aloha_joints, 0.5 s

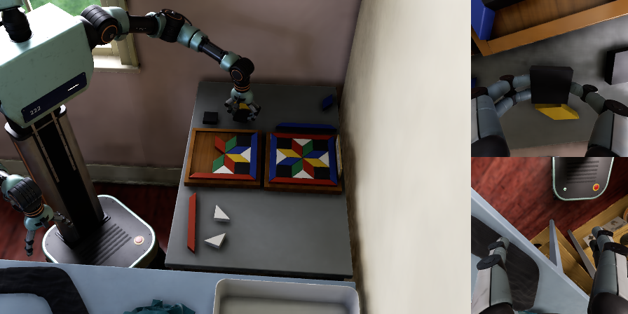R joints -27 3 135 3 -108 -88, 262 -243 50, 0 0 -100, 0 100 0, 126, tips 0 -75 146, 12 74 147, -12 74 147. L joints -11 63 81 65 -74 12, 366 596 34, 0 0 -100, -94 -35 0, 51, tips 0 36 136, 12 -33 132, -12 -32 132. Torso joints 765. Base. Camera 1277 -474 1402, -44 49 -75, 75 66 -1
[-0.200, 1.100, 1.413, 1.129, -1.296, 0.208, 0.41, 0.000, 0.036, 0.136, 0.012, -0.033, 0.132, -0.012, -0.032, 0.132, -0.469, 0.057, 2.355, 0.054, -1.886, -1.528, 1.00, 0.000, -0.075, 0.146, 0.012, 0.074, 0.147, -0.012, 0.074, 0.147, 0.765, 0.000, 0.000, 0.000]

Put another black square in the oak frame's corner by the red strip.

[-0.178, 1.036, 1.657, 1.021, -1.439, 0.511, 0.29, 0.000, 0.029, 0.133, 0.012, -0.029, 0.131, -0.012, -0.028, 0.130, -0.469, 0.060, 2.355, 0.057, -1.885, -1.526, 1.00, 0.000, -0.075, 0.146, 0.012, 0.074, 0.147, -0.012, 0.074, 0.147, 0.765, 0.000, 0.000, 0.000]
